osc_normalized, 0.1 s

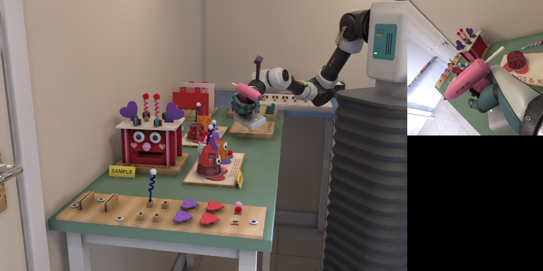R 456 -189 130, 23 91 -35, 94 -31 -17, 0, tips 10 20 124, 20 34 103, 5 36 103, -8 22 74, -20 40 103. Base. Camera 1199 1021 434, -42 -87 -27, -90 43 0

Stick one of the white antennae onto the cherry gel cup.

[0.126, -0.101, 0.012, -0.068, 0.122, -0.032, 1.00, 0.000, 0.000, 0.000, 0.000, 0.000, 0.000, 0.000, 0.000, 0.000, 0.000, 0.000, 0.000, 0.000, 0.000, 0.000, 0.000, 0.000, 0.000]
